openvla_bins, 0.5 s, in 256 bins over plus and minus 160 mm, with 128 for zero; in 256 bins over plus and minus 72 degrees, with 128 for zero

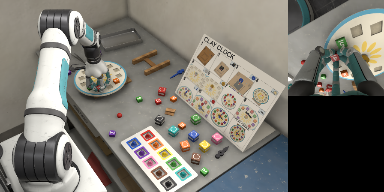R -205 -42 1507, 3 73 69, 69 -52 51, 21, tips 0 -18 146, 16 -4 146, 13 10 144, -12 17 146, -21 -7 147. Base. Camera 1838, -3 -73 -69

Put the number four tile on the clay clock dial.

128 128 128 128 128 128 44 128 124 128 132 126 128 130 132 128 126 132 128 124 127 128 128 128 128
